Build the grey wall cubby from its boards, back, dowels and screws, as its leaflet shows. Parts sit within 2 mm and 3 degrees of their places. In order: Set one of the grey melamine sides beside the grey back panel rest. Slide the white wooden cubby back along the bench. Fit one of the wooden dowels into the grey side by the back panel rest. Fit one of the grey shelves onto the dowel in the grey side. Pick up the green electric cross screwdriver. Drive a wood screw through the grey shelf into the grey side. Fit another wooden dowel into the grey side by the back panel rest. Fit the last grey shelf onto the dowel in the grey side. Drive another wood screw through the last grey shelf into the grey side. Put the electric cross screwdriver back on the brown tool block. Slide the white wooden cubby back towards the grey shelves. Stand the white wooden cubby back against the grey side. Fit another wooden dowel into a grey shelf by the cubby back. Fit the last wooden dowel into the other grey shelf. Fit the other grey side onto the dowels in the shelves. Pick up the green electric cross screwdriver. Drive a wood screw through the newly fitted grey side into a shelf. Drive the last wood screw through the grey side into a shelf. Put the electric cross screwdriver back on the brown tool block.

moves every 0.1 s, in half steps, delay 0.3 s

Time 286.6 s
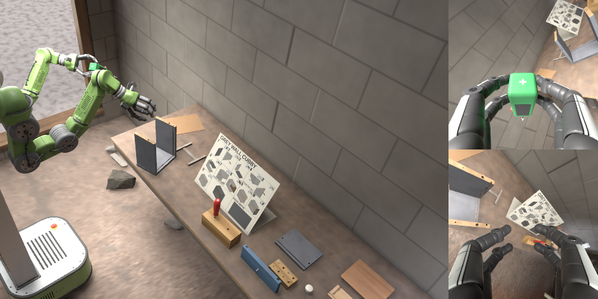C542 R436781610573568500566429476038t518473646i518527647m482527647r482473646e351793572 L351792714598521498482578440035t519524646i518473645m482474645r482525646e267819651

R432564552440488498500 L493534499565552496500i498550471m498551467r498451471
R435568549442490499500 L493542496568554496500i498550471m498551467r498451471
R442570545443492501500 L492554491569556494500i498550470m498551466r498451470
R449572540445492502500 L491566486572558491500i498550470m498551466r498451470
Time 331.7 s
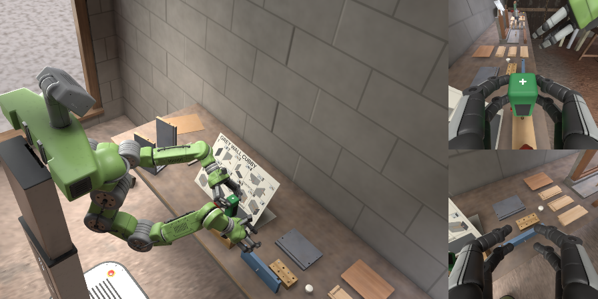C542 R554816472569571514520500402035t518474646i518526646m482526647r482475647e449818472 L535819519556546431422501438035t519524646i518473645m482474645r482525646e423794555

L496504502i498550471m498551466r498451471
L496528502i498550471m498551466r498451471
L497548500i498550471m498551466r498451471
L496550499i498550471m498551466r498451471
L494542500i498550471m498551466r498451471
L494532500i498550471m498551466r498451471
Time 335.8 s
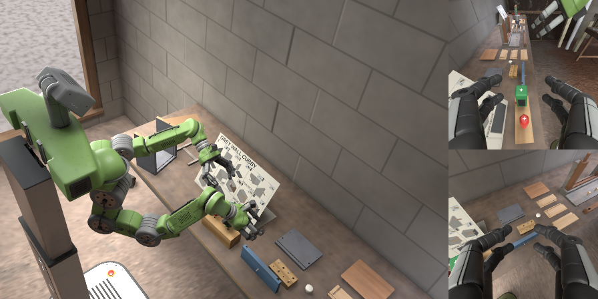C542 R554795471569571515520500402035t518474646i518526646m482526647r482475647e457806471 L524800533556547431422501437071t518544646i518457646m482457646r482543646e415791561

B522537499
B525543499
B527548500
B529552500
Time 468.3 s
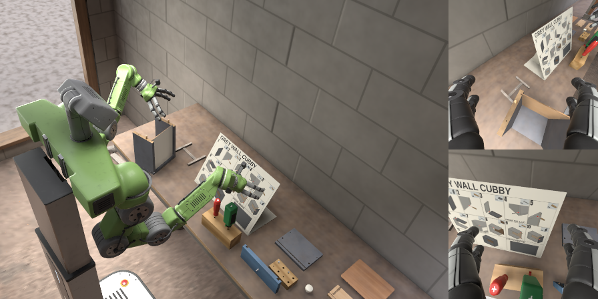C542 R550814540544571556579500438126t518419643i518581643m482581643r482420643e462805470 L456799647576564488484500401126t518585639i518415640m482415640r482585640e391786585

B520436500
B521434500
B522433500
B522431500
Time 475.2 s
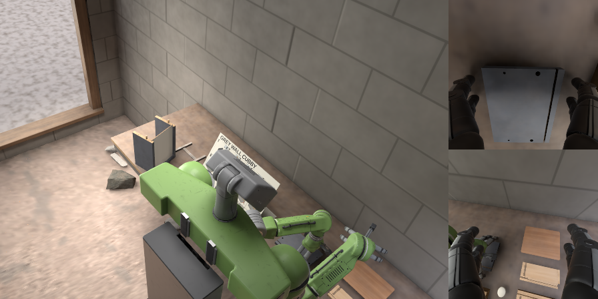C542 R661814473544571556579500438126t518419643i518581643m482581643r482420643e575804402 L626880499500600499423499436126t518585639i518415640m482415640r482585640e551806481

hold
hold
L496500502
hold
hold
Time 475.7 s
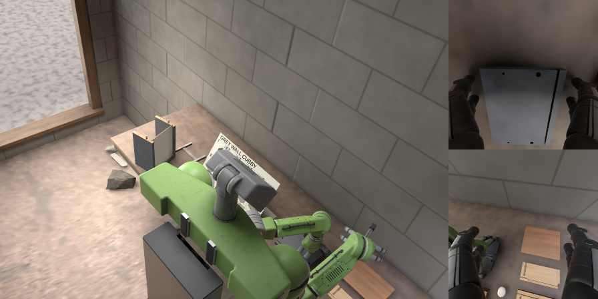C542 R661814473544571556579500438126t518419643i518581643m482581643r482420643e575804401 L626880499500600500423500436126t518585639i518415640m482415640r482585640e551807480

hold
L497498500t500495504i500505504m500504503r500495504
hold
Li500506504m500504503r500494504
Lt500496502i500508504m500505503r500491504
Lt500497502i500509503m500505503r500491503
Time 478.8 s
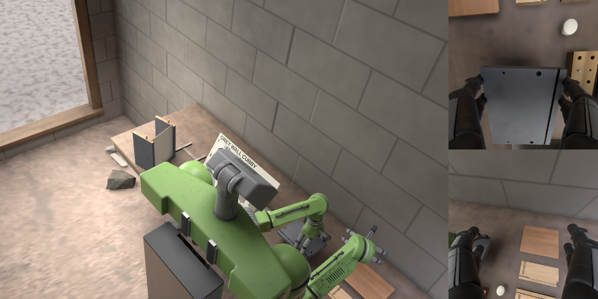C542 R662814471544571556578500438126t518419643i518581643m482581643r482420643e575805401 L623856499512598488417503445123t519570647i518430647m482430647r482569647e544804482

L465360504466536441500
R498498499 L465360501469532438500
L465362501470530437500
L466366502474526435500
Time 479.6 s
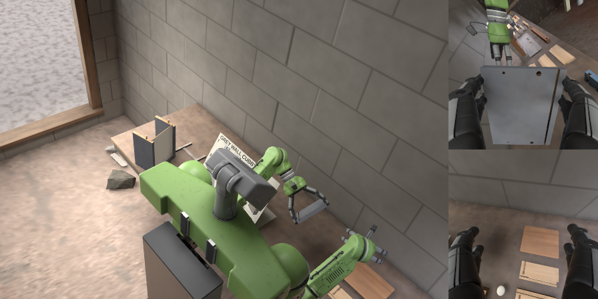C542 R662814471544571556578500438126t518419643i518581643m482581643r482420643e575805401 L610797499560546434425561474123t519570647i518430647m482430647r482569647e522799491

L476408497485504450500
L486444498489502470500
L494480498
hold
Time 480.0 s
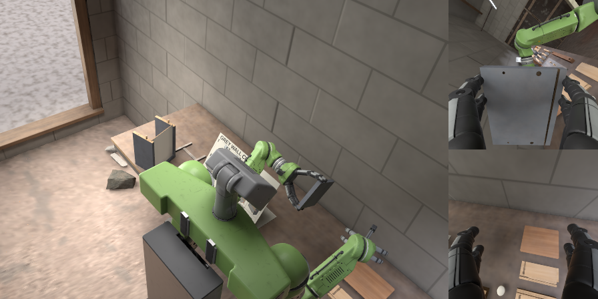C542 R661814471544571555578500438126t518419643i518581643m482581643r482420643e575805401 L604773499567508426455584469123t519570647i518430647m482430647r482569647e517800492

hold
L498498499501500498500
hold
hold
R496498499 L497498497
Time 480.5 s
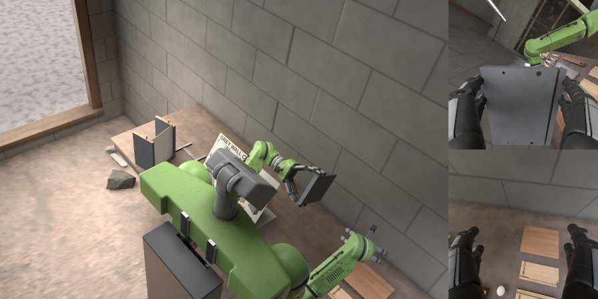C542 R662814471544571555578500438126t518419643i518581643m482581643r482420643e575805401 L603768499566500425462586466123t519570647i518430647m482430647r482569647e516801492

hold
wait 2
B500501500
B499505500
B497509500
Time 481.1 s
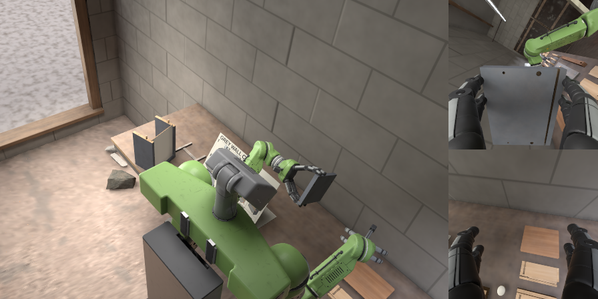C542 R661814471544571555578500438126t518419643i518581643m482581643r482420643e575805401 L603768499566500425463586466123t519570647i518430647m482430647r482569647e516801492

B495514500
B494520500
B493525500
B491529500
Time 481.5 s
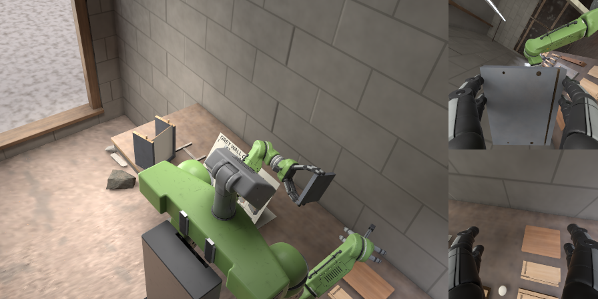C542 R660814472544571556578500438126t518419643i518581643m482581643r482420643e573805402 L602768500566500425462586467123t519570647i518430647m482430647r482569647e515801493

B490533500
B488537500
B487541500
B486546500
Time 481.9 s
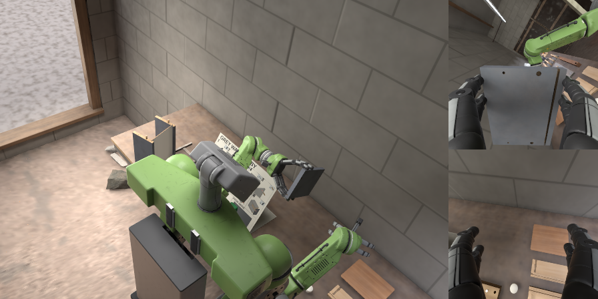C542 R649814479544571556578500438126t518419643i518581643m482581643r482420643e564805408 L591768506566500425462586466123t519570647i518430647m482430647r482569647e505801499

B485550500
B484553500
B483555500
B482558500
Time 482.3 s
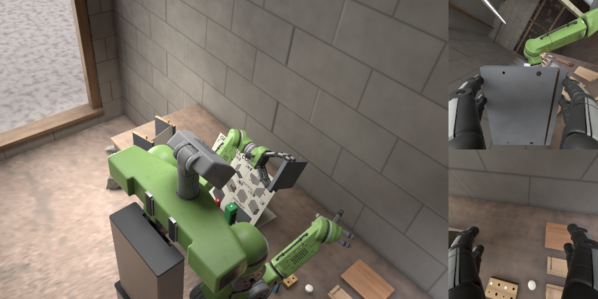C542 R632814489544571556578500438126t518419643i518581643m482581643r482420643e548805418 L574768516566500425462586467123t519570647i518430647m482430647r482569647e490801509

B481561500
B481563500
B480566500
B480567500
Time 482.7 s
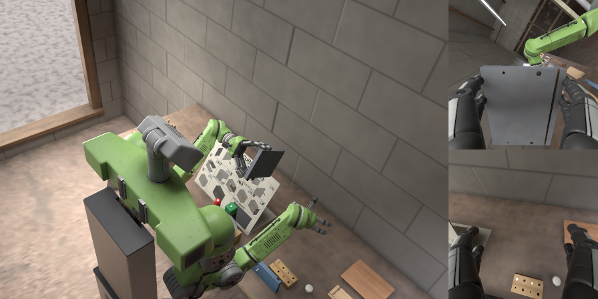C542 R610814503544571555578500438126t518419643i518581643m482581643r482420643e526805431 L552768530566500425462586466123t519570647i518430647m482430647r482569647e468801522

B479568500
B479569500
B479570500
B479569500
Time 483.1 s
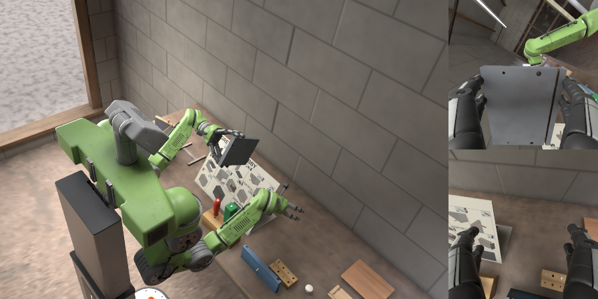C542 R584814518544571555578500438126t518419643i518581643m482581643r482420643e501805446 L526768546566500425463586466123t519570647i518430647m482430647r482569647e443801537

B479569500
B479568500
B479568500
B479567500
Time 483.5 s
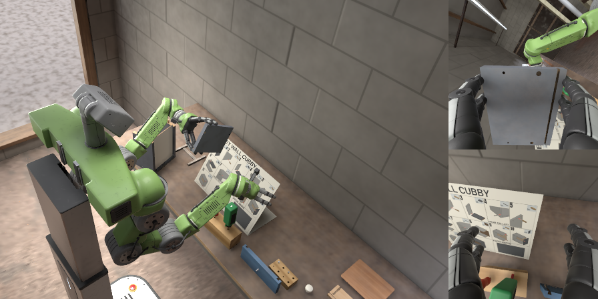C542 R557814535544571555578500438126t518419643i518581643m482581643r482420643e474805463 L499768562566500425463586466123t519570647i518430647m482430647r482569647e415801554

B480565500
B481563500
B482561500
B482558500
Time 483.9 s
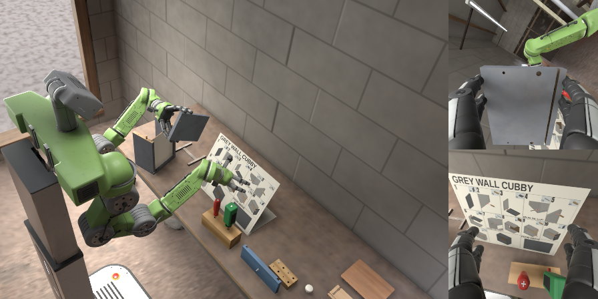C542 R530814551544571555578500438126t518419643i518581643m482581643r482420643e447805479 L472768578566500425463586466123t519570647i518430647m482430647r482569647e389801570

B483555500
B484552500
B485548500
Lm500572494r500431495 B486544500
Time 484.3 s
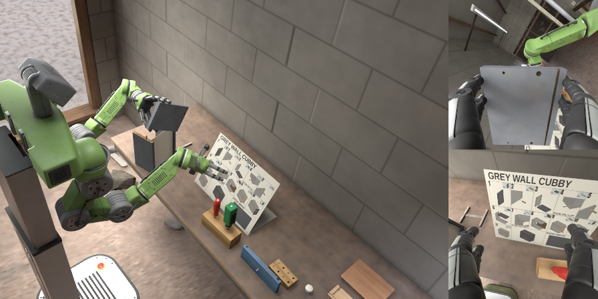C542 R507814566544571555578500438126t518419643i518581643m482581643r482420643e423805494 L449768593566500425463586466123t519570647i518430647m482430647r482569647e365801585

B488541500
B489537500
B490532500
B492527500
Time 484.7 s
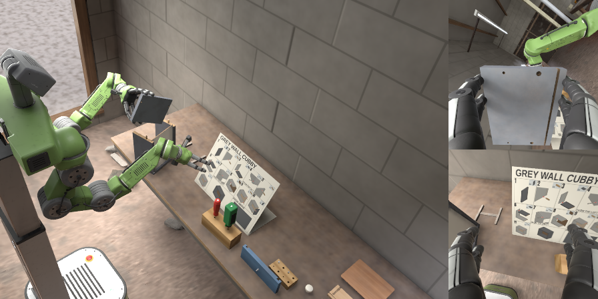C542 R488814577544571555578500438126t518419643i518581643m482581643r482420643e404805505 L430768604566500425463586466123t519570647i518430647m482430647r482569647e346801596

B493523500
B494518500
B496514500
B498509500
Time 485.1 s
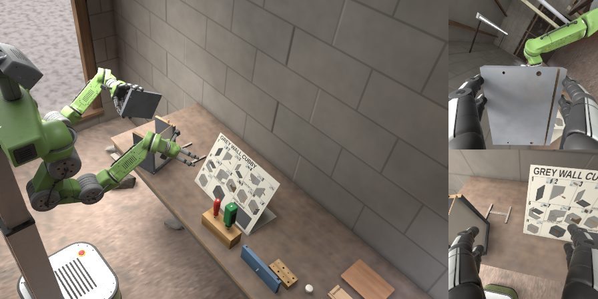C542 R476814585544571555578500438126t518419643i518581643m482581643r482420643e391805514 L418768612566500425463586466123t519570647i518430647m482430647r482569647e333801605

hold
hold
hold
hold
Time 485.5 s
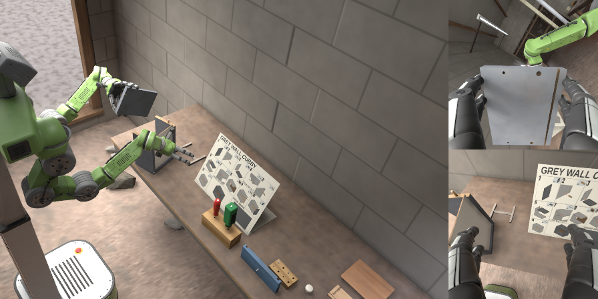C542 R471814587544571555578500438126t518419643i518581643m482581643r482420643e386805517 L413768615566500425463586466123t519570647i518430647m482430647r482569647e327801608

hold
hold
hold
hold
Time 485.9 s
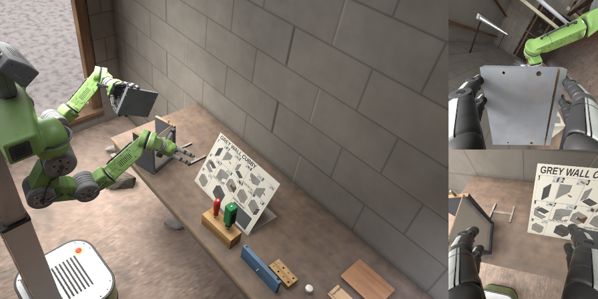C542 R472814587544571555578500438126t518419643i518581643m482581643r482420643e386805517 L414768614566500425462586467123t519570647i518430647m482430647r482569647e327801608

hold
hold
R483482507502472494500 L506498487501502498500
R467464516504442490500 L513498479501504498500
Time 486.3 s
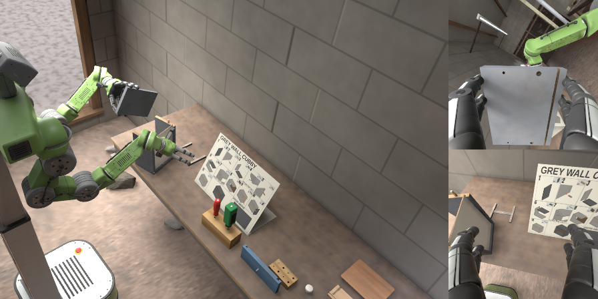C542 R472814587544571555578500438126t518419643i518581643m482581643r482420643e385805517 L414768614566500425463586466123t519570647i518430647m482430647r482569647e327801608

R460454521509428484500 L510496485
R458450524513422479500
R455448524520418475500
R452444527528416471500
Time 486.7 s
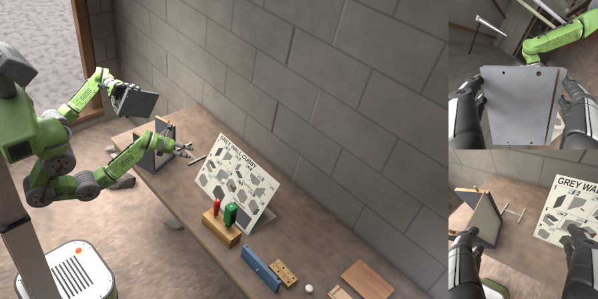C542 R467809590531567567592496461126t518420643i518581643m482581643r482420643e387804517 L416768612565500424462587467123t519570647i518430647m482430647r482569647e328801608

R450444530535416467500 L497498497
R450444530542420465500
R450444530550426464500
R452446530554432465500
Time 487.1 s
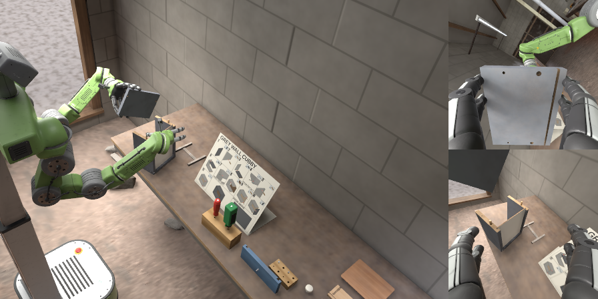C542 R457798597496552585596478518126t518420643i518581643m482581643r482420643e394801518 L416768612565500424462587467123t519570647i518430647m482430647r482569647e328801608

R452448530559440466500
R454450529560446468500 L497498500500502500500
R458456527559456472500
R463462524552466480500
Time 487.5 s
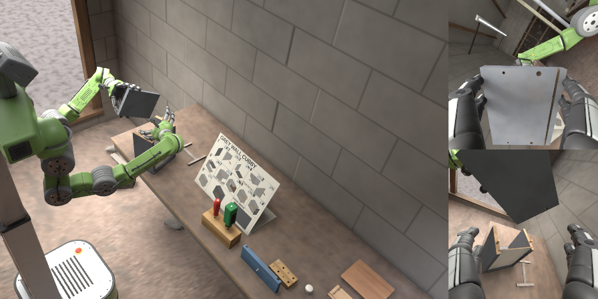C542 R445785604459525588565441548126t518420643i518581643m482581643r482420643e404800521 L416768612565500424462587467123t519570647i518430647m482430647r482569647e328801608

R475478513533480489500
R489490504 L495498496501500498500
L495498496
R497498497500500500500
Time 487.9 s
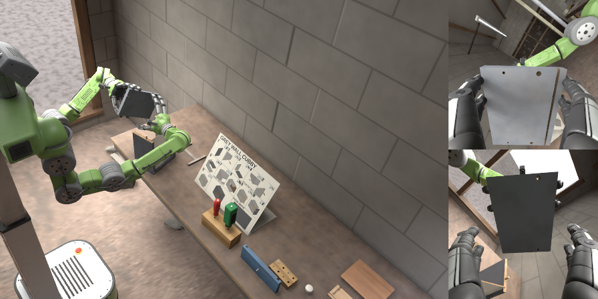C542 R437776609436501577539414534126t518420643i518581643m482581643r482420643e410800527 L416768612565500424462586467123t519570647i518430647m482430647r482569647e329801608

hold
hold
R500500500 Lm500573493r500432495
hold
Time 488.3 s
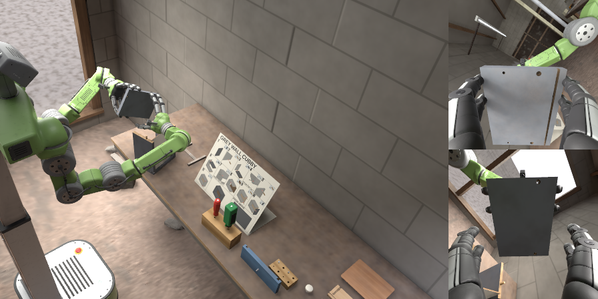C542 R436775609435500576538413532126t518420643i518581643m482581643r482420643e411800528 L416768612565500424462587468123t519570647i518430647m482430647r482569647e329801608

hold
hold
hold
hold
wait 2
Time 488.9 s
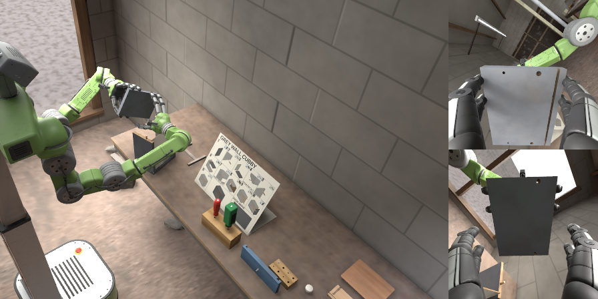C542 R436776609435500576538413532126t518420643i518581643m482581643r482420643e411800528 L416768612565500424462587468123t519570647i518430647m482430647r482569647e329801608

hold
R482500511500498500500
R467500522
R466498526500498500500
R470498525
R475500523
R479498518
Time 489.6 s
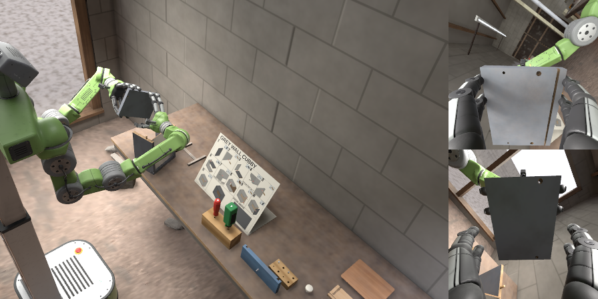C542 R433776612435500576538414533126t518420643i518581643m482581643r482420643e410801529 L416768612565500424462587468123t519570647i518430647m482430647r482569647e329801608

R486496509
hold
hold
hold
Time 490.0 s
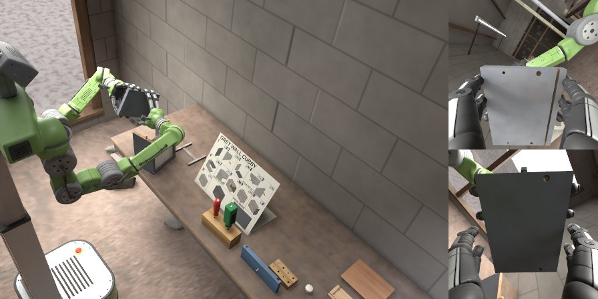C542 R428776617434500575538414533126t518420643i518581643m482581643r482420643e407802531 L416768612565500424462587468123t519570647i518430647m482430647r482569647e329801608

R498500499
Rt500506504i500495503m500494503r500503502
Rt500508504i500493503m500492503r500505503
Ri500493503r500506503
Ri500493502m500494502r500506502
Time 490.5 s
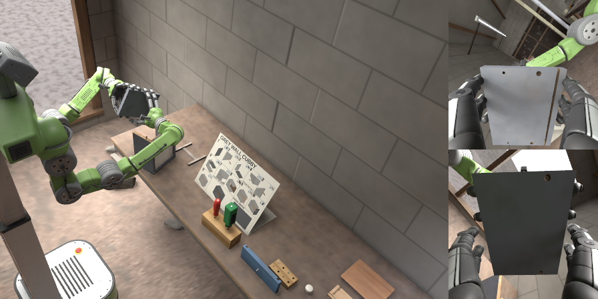C542 R428776618434500575538413533126t518420643i518581643m482581643r482420643e407802531 L416768612565500424462587468123t519570647i518430647m482430647r482569647e329801608

Ri500501500m500502500r500506501
hold
Rt500502500r500505500
Rt500503500r500505500
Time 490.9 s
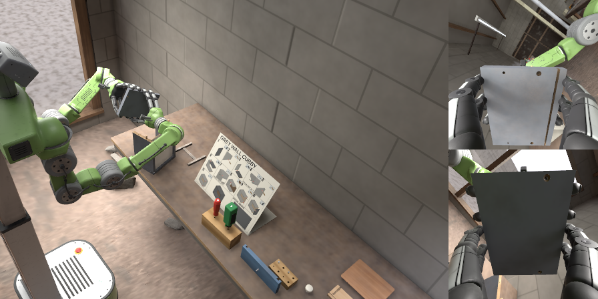C542 R428776618434500575538413533126t518428647i518574646m482574646r482427646e407802531 L416768612565500424462586468123t519570647i518431647m482431647r482569647e329801608

Rt500504500i500499500r500505500
Rt500503500m500499500r500499500
Rt500503499
Rt500505502i500487505m500485505r500514503
Rt500523505i500460508m500459508r500541503
Rt500541503i500436503m500435503r500563495
Rt500547501i500430499m500429499r500570491
Rt500546500
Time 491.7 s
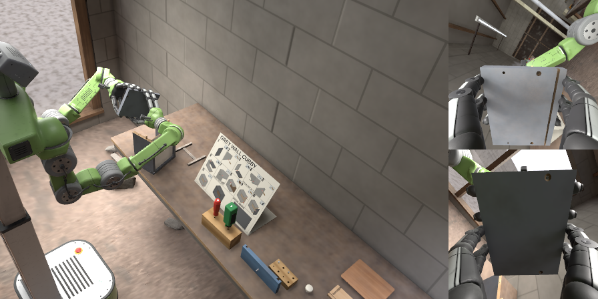C542 R428776618434500575538413533126t518432647i518575646m482575646r482432647e407802531 L416768612565500424462587468123t519570647i518430647m482430647r482569647e329801608

R497498497500500500500r500569490
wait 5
R496496499
hold
hold
hold
Lt500477504i500536504m500539504r500465504
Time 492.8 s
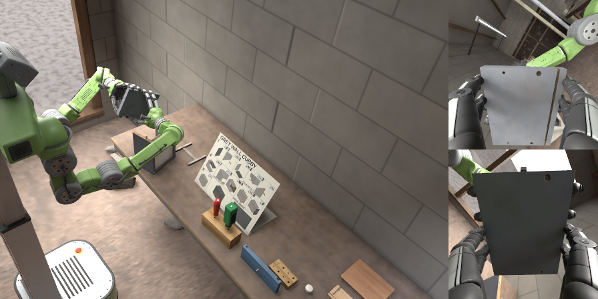C542 R428776617434499575538414533123t518433648i518573647m482573647r482434647e407802531 L416768612565500424462587468123t519570647i518430647m482430647r482569647e329801608

Lt500501500i500500501m500500501r500500501
Li500499500m500499500r500501500
Lt500501500i500499500m500499500r500501500
Lt500501501i500499501m500499501r500500501
Lt500501500i500499500m500499500r500501500
Lt500507497i500494497m500494497r500506497
Lt500506497i500493496m500493496r500506497
Lt500504498i500494497m500495498r500504498
Li500499500m500499500
hold
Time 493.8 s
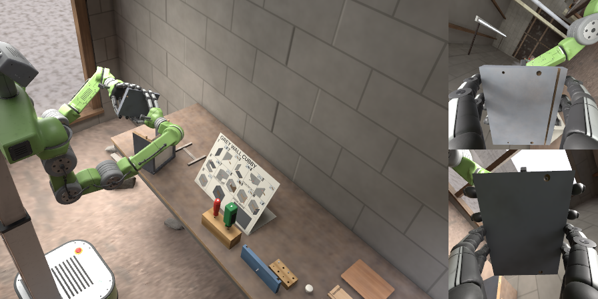C542 R427776617434499575538414533123t518433648i518573647m482573647r482434647e407802531 L416768612565500424462587468126t519577645i518424645m482424645r482576645e329801608

hold
Li500501500
hold
Rt501546500i500432499m500431499r500570490
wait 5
L498500496
hold
hold
hold
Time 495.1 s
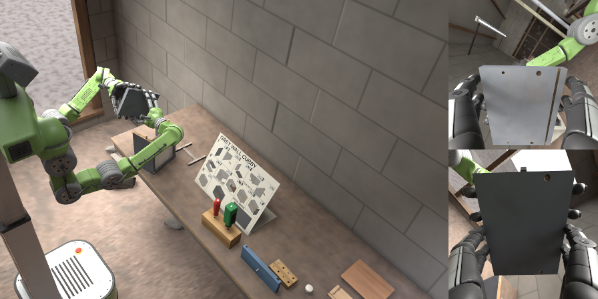C542 R427776617434499575538414533123t518433648i518573647m482573647r482434647e407802531 L416768612565500424462587468126t519579644i518422644m482421644r482578644e329801608

R497494497 L498494499
R497484497e502482501 L498482499e502484501
R498468499e502466501 L497468497e500468500
R497454497e503456503 L497456497e502458501
R497446497e505454504 L496448499e505454504
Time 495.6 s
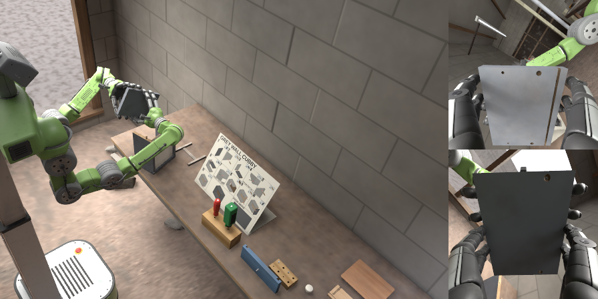C542 R427775617434499575538414533123t518433648i518573647m482573647r482434647e407802531 L416767612565500424462587468126t519579644i518422644m482421644r482578644e329801608

R497446497e505452504 L496448499e503454503
R498452499e503454503 L498454499e502456501
R498456499e502456501 L498456499e502456501
R498454499e502456501 L498454499e502456501
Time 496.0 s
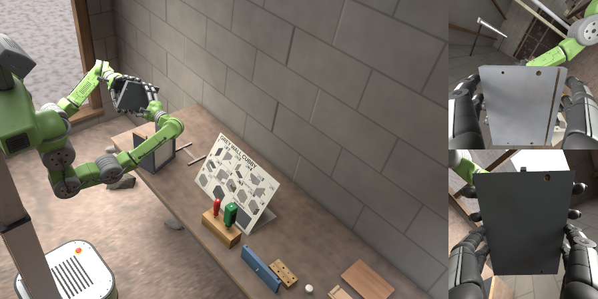C542 R427765617434499575538414533123t518433648i518573647m482573647r482434647e407793531 L416757611565500424462587468126t519579644i518422644m482421644r482578644e329793608

R497456497e502456501 L497456497e502456501
R497458497e502456501 L497458497e500458500
R497464497e500460500 L497466497e498460499
R497478497e500474500 L497480497e498474499
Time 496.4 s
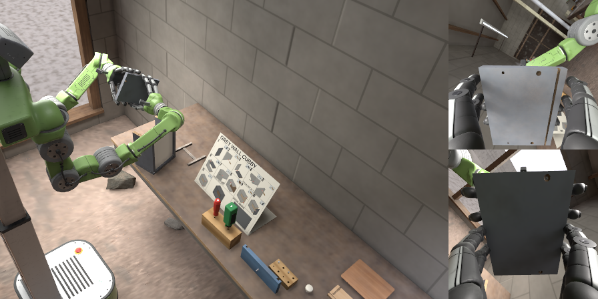C542 R428755617434499575538414533123t518433648i518573647m482573647r482434647e407783531 L416747612565500424462587468126t519579644i518422644m482421644r482578644e329783608

hold
hold
hold
Ri500433499m500432499r500571489
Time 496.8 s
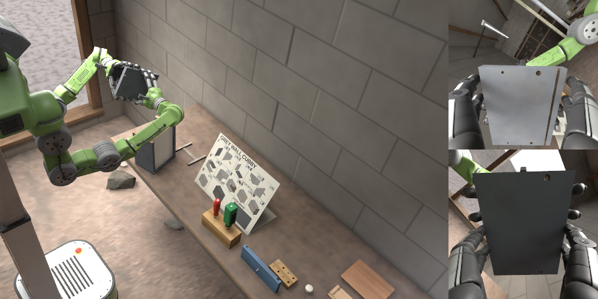C542 R427749617434500575538413533123t518433648i518573647m482573647r482434647e407775531 L416742611565500424462587468126t519579644i518422644m482421644r482578644e329775608

hold
B503500500
B513499500
B525498500
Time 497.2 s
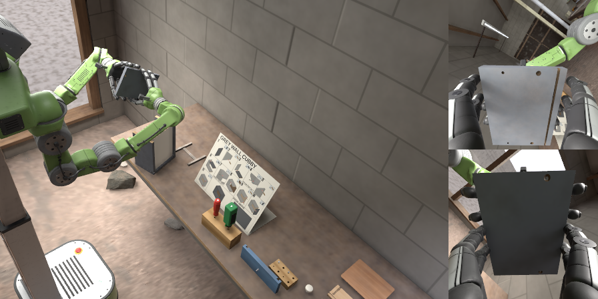C542 R428749617434499575538414533123t518433648i518573647m482573647r482434647e407775531 L416742612565500424462587468126t519579644i518422644m482421644r482578644e329775608

B534498500
R512506511 L513506509 B537498499
L509504508499500502500 B533498499
B524499500
